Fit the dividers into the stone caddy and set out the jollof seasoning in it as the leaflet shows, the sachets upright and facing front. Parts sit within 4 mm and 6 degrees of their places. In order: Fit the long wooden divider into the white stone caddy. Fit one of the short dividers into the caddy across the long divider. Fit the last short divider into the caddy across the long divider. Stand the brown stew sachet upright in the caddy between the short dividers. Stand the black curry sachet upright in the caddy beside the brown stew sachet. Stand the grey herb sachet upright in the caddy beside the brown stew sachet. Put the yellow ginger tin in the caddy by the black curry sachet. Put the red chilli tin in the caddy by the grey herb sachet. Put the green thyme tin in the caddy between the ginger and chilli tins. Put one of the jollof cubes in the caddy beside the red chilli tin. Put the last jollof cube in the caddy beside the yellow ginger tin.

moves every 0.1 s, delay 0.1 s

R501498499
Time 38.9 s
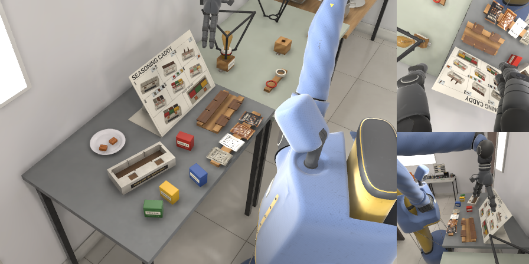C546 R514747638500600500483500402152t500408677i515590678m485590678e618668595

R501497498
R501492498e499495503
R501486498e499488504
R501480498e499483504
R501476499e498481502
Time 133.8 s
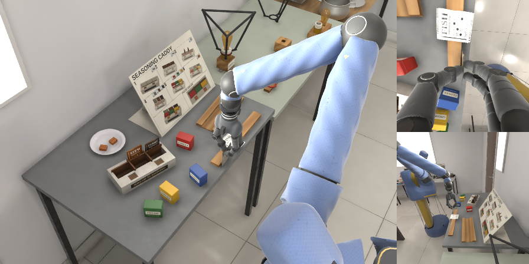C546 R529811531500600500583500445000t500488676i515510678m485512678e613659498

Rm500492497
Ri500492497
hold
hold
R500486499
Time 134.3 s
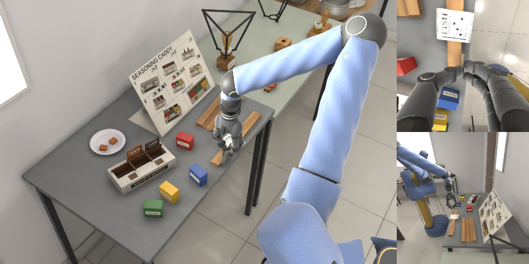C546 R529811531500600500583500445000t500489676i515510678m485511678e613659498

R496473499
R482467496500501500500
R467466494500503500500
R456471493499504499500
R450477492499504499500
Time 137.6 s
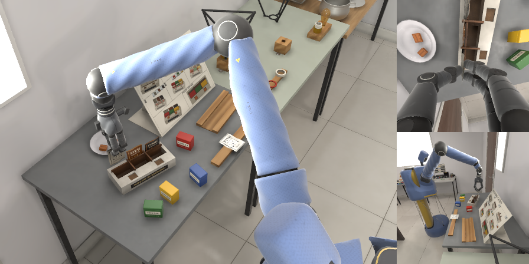C546 R424794515503600496561495421000t500489676i515510678m485511678e527667507

R501498499
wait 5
R500501497500501500500
R499503496499503500500
R500506497
R502508499
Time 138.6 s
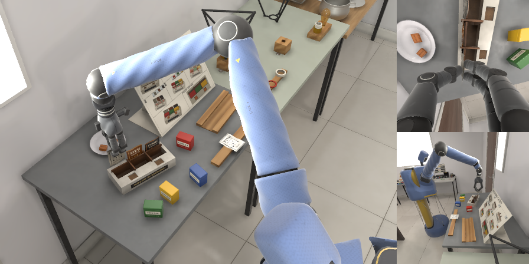C546 R424795514503600495559494420000t500489676i515510678m485511678e526668507

R505506499
R507503499
R505504499
R502507499
R499512499
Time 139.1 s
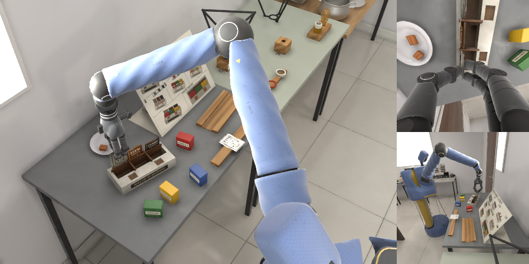C546 R426799514503600495559494420000t500489676i515510678m485511678e527669509

R498514498
R499514498
R500513499
R501507499
R501501499
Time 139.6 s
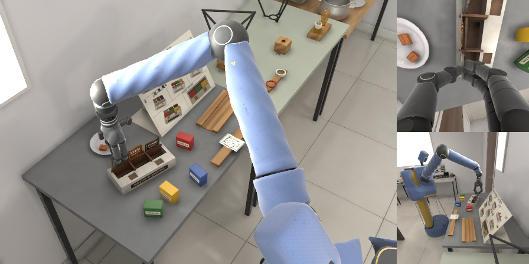C546 R425807514503600495559494420000t500489676i515510678m485511678e524673510

hold
hold
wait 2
R500498499
hold
hold
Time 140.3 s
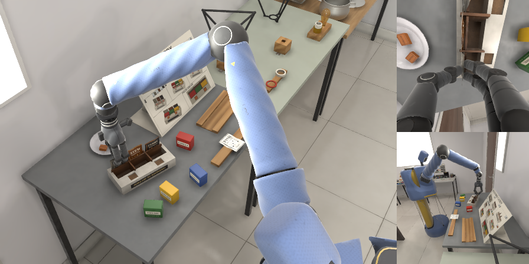C546 R425808514503600495559494420000t500489676i515510678m485511678e524673510

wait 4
Rt500505498i500495498m500497499
Rt500499500i500499500m500499500
Rt500498500i500502500m500501500
Rt500498500i500503500m500503500
Rt500497500i500504500m500504500
Rt500495500i500506500m500505500
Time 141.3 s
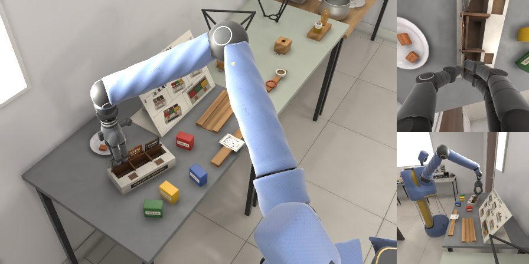C546 R425808514503600495559494420003t500486676i515512678m485512678e524673510

Rt500496500
hold
hold
hold
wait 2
R501486498
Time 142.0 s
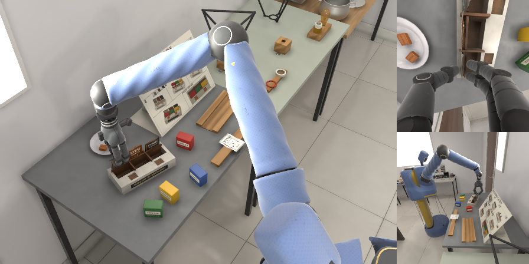C546 R425808514503600495559494420013t500482676i515517678m485517678e524673510

R502475498t500496501i500504500m500504500
R510473493500499500500t500487501i500512500m500513500
R519478488500498500500t500479500i500520500m500520500
R526486484501498500500t500475500i500522500m500523500
R532494481501497500500t500477500i500524500m500524500
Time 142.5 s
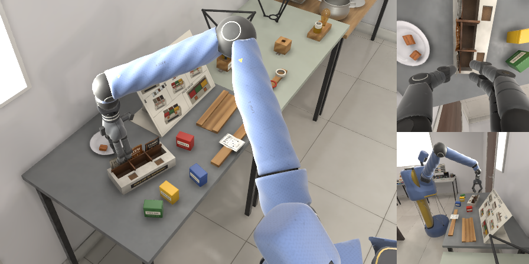C546 R430797511502600495561495421043t500466677i515531679m485532678e534668510

R533500480501496500500t500485500e527505510
R533502480501495500500
R533503479501495500500i500504499
R534504479501495500500
R533506480500494500500
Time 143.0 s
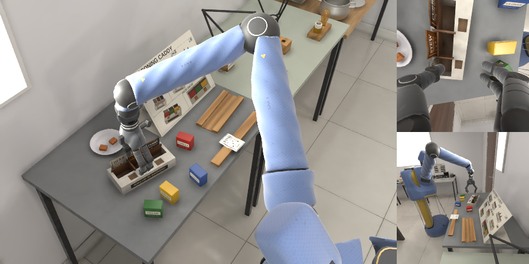C546 R447798502501600498567498425081t500447677i515551678m485551678e548669514

R533507480500494500500
R533508480501495500500
R532508480501496500500
R531507481500496500500
R529506482500497499500
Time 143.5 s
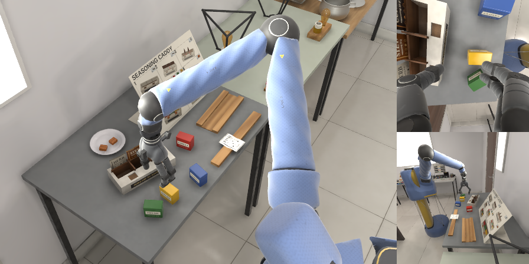C546 R467803490500600500574500433082t500447677i515552678m485552678e565675519

R522504486500498499500
R513502491
R506500495
R502499498500500500500
R501499499
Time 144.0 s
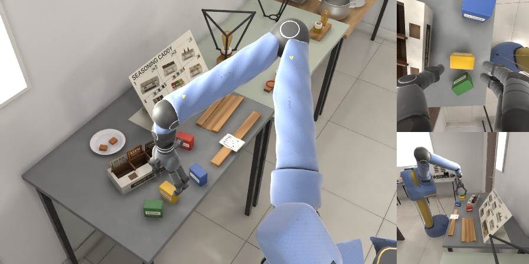C546 R475805485500600500576500435082t500447677i515552678m485552678e569677520

hold
hold
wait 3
R501503500
R502508502
R502511502
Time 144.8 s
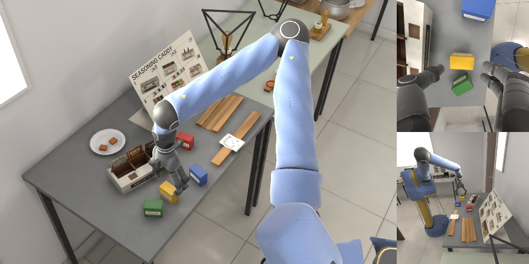C546 R475807486500600500576500435082t500447677i515552678m485552678e569678520

R501511499
R500512498
R500513499t500502500i500497501m500497500
R501510499t500503499i500497500
R501505499
